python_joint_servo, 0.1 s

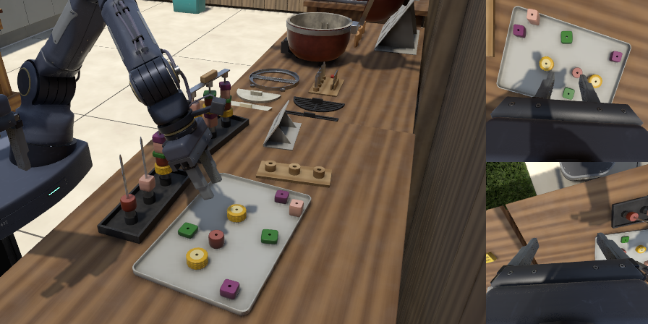R joints -10 12 7 90 -21 85 19, 422 -201 252, 0 0 -100, 0 100 0, 110. L joints -14 42 10 80 -50 54 -119, 612 97 124, 40 11 -91, 27 -96 0, 46. Torso joints 458. Base. Camera 1011 -494 627, -41 74 -54, 88 48 0
right.servo_j([-0.170, 0.201, 0.119, 1.569, -0.361, 1.482, 0.340])
right.gripper.move(0.110)
left.servo_j([-0.243, 0.737, 0.170, 1.394, -0.871, 0.946, -2.084])
left.gripper.move(0.046)
torso.move(0.458)
base.move(0.000, 0.000, 0.000)

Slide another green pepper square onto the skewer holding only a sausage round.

right.servo_j([-0.169, 0.201, 0.119, 1.569, -0.360, 1.483, 0.340])
left.servo_j([-0.193, 0.889, 0.153, 1.184, -0.869, 0.951, -2.148])
